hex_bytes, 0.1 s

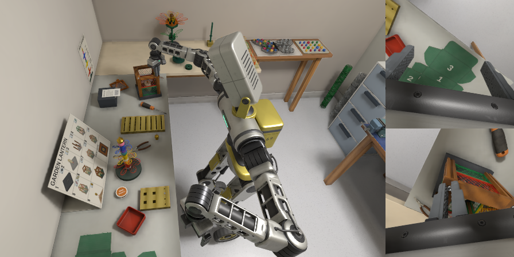R -184 938 1274, 0 100 0, -61 0 -79, 7. L 46 786 258, 0 100 0, 52 0 -86, 110. Base. Camera 1925, 4 76 65, 100 -5 0

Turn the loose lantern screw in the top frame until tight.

8008008007FF800A99F4A800800800800800800000800800800
